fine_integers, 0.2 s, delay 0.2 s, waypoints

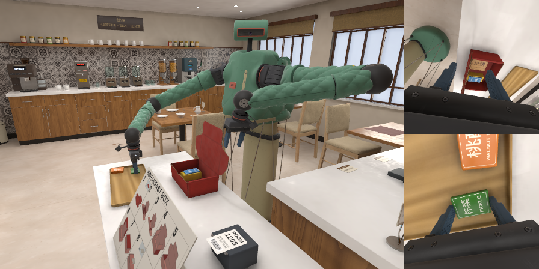R 805 -190 870, 0 0 -100, -34 -94 0, 70. L 582 367 1125, 3 -22 -97, 96 -26 9, 60. Base. Camera 1375 1090 1499, -62 -73 -29, -76 65 0
80532,-19029,86975,-30922,5430,-37,6983,58204,36664,112512,23388,17776,-1621,6020,0,0,0

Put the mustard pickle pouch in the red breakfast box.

80550,-18945,90272,-30884,5422,-61,6472,58269,36718,112455,23492,17610,-1670,6020,1,10,4
